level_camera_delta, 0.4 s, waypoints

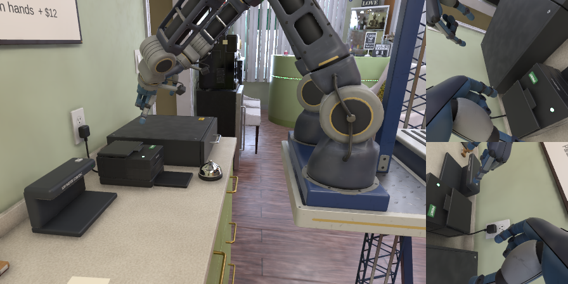R -180 175 1061, -34 93 15, -73 -16 -66, 39, tips 13 4 105, 13 75 106, 5 36 62, -8 34 55. L -209 215 853, -34 94 -7, 20 0 -98, 52, tips 13 4 105, 13 -83 105, 5 -36 62, -9 -33 55. Camera 448, 0 33 95, 100 0 0

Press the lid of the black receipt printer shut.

done
